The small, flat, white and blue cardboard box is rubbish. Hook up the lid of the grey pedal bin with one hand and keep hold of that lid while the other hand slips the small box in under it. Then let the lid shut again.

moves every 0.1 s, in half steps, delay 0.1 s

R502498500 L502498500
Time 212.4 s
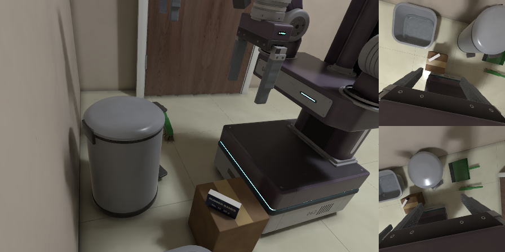C533 R489528443500600500466500594110e550466460 L541550374500600500467500594110e598455380

R504512504496502500500 L502510496500504500500
R508532510490506500495 L504530488500508500494
R513552517482510499500 L507552478500514500500
R517566519474514501487 L509568472500522502487
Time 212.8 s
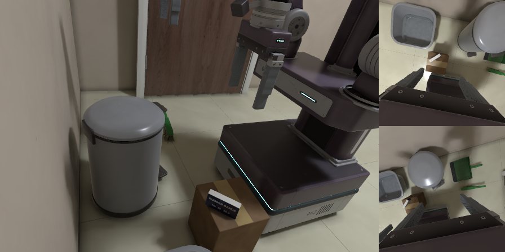C533 R490534445500600493470507595105e552464463 L541556371500600500473500596104e596457379

R517572519470516501500 L511580470500528500500
R515570517466518501488 L509582472500532500489
R512568512466518501500 L507582474498534502500
R512566510466518501490 L509578476498534502489
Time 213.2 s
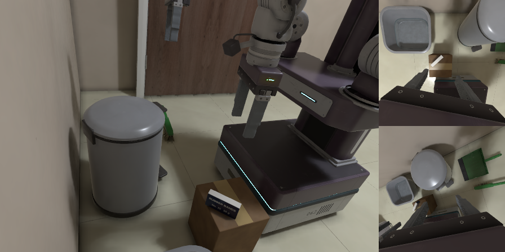C533 R493550448498595469482530594081e554462471 L543574365500600500495500600080e587461375

R512564508466518499500 L509578478500534500500
R510562506466518499489 L507578480500534500493
R506560504468518501500 L505580482498534502500
R506560502468518501489 L505582486498534502500
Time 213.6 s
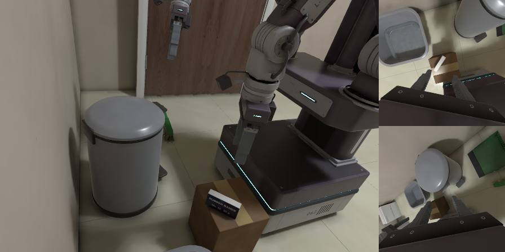C533 R495564449493585447494553585060e549466478 L544591361500600500520500598062e578470370

R504562498466518501500 L504582488500532502500
R504562496466520501500 L502578490500530502500
R502564494466520501500 L502568494500524500500
R498566490466518501500 L502556496500518500500
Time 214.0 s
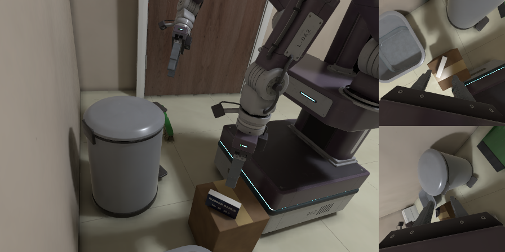C533 R496578449484569429505572569049e540477487 L545608359500600500541499591062e568481366

R497568486468516501500 L502542498500512502500
R495564482472516501500 L500528498498506502500
R495556478476514499500 L500514498
R493550478480512499500
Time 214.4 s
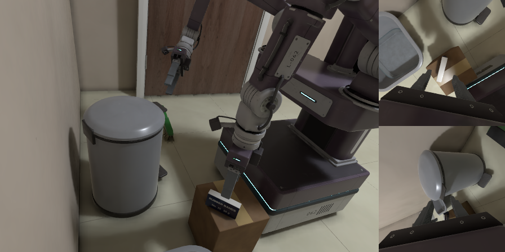C533 R494592445476552418512585551049e531496494 L545615359500600500546500589062e565487365

R493538482486508501500
R497524486492506502500
R498512490496504500500
hold
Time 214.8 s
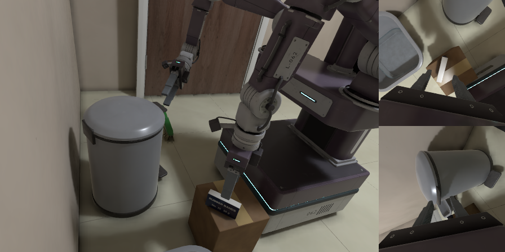C533 R493598442472546416514589543049e528505494 L545615359500600500546500589062e565487365

hold
hold
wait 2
R502496500
hold
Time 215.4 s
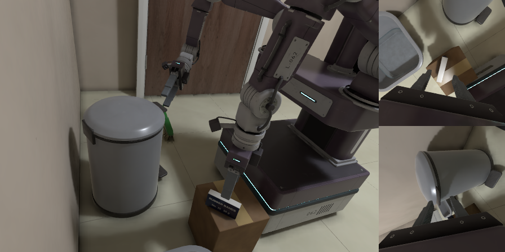C533 R493598442472546416515589543049e528505494 L545615359500600500546500589062e565487365

hold
R498498496 L500504500
R493500484 L500528500500502500500
R489504470 L500554500
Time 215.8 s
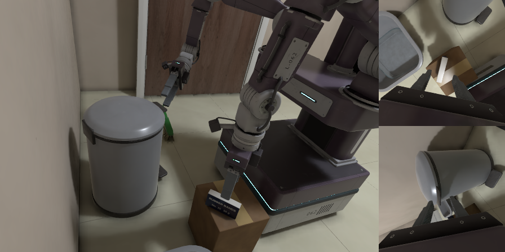C533 R492598440472546416515589543049e527505493 L545617359500600499547500588062e564489365

R485506461 L500568500
R485504463 L500568502500500502478
R489502470 L502554502
R491502478 L502538500
